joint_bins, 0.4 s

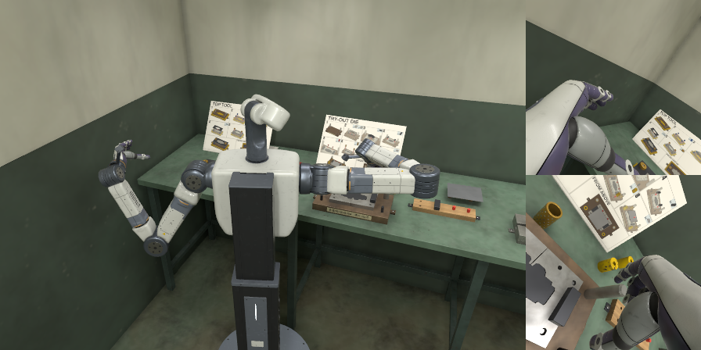R joints 68 100 -71 131 50 -75 49, 403 -495 159, -9 -32 -94, 96 -30 1, 55, tips 15 -1 125, 15 95 126, 6 43 74, -10 40 66, -21 39 60. L joints -5 29 95 131 90 -88 49, 269 519 354, 84 -49 -23, -54 -79 -28, 96, tips 15 12 123, 21 -106 124, 4 -106 125, -13 -107 122, -28 -104 102. Torso joints 699. Base. Camera -1170 -144 1075, 86 9 -50, 9 -100 -3

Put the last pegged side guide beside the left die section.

128 150 133 80 169 170 70 147 128 128 128 128 128 128 128 128 128 128 128 128 128 128 128 128 128 128 128 128 128 128 255 128 128 128 128 128 128 128 128 128 128 128 128 128 128 128 128 128 128 128
